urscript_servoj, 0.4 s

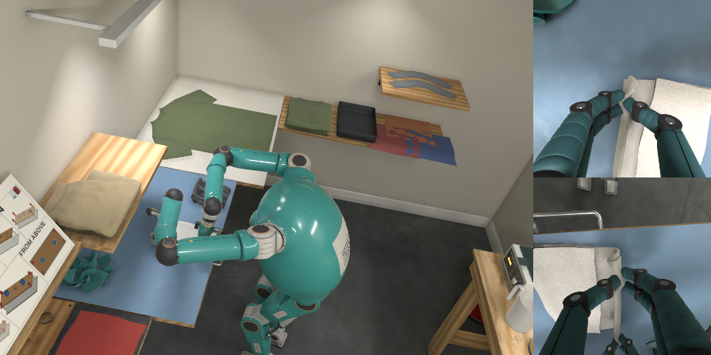R joints 117 14 -78 101 81 -84 11, 343 165 862, 13 11 -99, -20 98 8, 0, tips 0 -10 146, 12 6 147, -12 6 147. L joints 101 64 -74 112 -105 87 -8, 524 186 862, 23 13 -96, 19 -98 -8, 0, tips 0 10 145, 12 -4 147, -12 -5 146. Torso joints 403. Base. Camera -162 1332 2351, 18 -75 -64, -93 -33 13
servoj([2.0338, 0.2500, -1.3594, 1.7631, 1.4051, -1.4587, 0.1908]) # right
rq_move(255) # right
set_thumb([0.000, -0.010, 0.146]) # right
set_index([0.012, 0.006, 0.147]) # right
set_middle([-0.012, 0.006, 0.147]) # right
servoj([1.7647, 1.1188, -1.2895, 1.9491, -1.8288, 1.5255, -0.1411]) # left
rq_move(255) # left
set_thumb([0.000, 0.010, 0.145]) # left
set_index([0.012, -0.004, 0.147]) # left
set_middle([-0.012, -0.005, 0.146]) # left
set_torso([0.403])
set_base([0.000, 0.000, 0.0000])

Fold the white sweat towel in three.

servoj([1.9670, 0.4079, -1.3310, 1.9338, 1.3568, -1.3957, 0.2046]) # right
set_thumb([0.000, 0.007, 0.138]) # right
set_index([0.012, -0.007, 0.141]) # right
set_middle([-0.012, -0.006, 0.142]) # right
servoj([1.8382, 0.9597, -1.3232, 1.8522, -1.8329, 1.6467, -0.0996]) # left
set_thumb([0.000, -0.006, 0.137]) # left
set_index([0.012, 0.009, 0.141]) # left
set_middle([-0.012, 0.007, 0.141]) # left
set_base([0.000, 0.000, 0.0003])
